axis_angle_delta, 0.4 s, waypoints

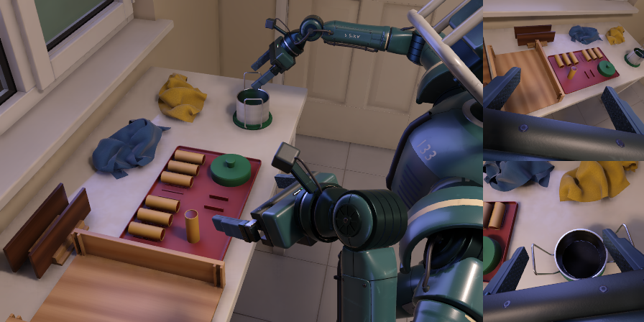R 566 -476 965, 68 21 -70, 31 -95 1, 101. L 347 259 1188, 75 -44 -50, -49 -87 4, 110. Base. Camera 202 749 1669, 25 -74 -62, -95 -32 0

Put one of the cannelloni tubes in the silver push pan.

right position: -1.6 15.9 0.1; rotation: 0.32 -0.82 -0.48 2.1; gripper: 4.4
left position: 0.0 0.0 0.0
base: 0.0 0.0 0.0
